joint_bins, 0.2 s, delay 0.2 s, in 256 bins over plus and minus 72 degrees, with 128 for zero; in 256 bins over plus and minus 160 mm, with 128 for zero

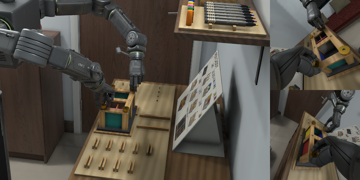R joints 108 43 -133 119 76 -22 17, 439 -88 118, -1 -1 -100, 43 90 -2, 18, tips 13 25 104, 20 54 105, 5 56 105, -8 33 50, -17 33 45. L joints 90 39 -109 89 117 -41 -44, 533 92 120, 0 0 -100, -19 98 0, 18, tips 14 -24 104, 20 -54 105, 5 -55 105, -9 -34 48, -18 -34 44. Torso joints 789. Base. Camera 726 -1442 868, -11 89 -44, 99 14 4

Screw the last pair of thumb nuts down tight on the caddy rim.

118 120 137 131 119 90 172 8 128 125 130 128 130 129 128 130 129 128 129 127 128 128 128 126 121 131 117 129 113 109 54 128 134 130 129 123 128 128 124 129 128 128 128 128 129 128 130 128 128 128
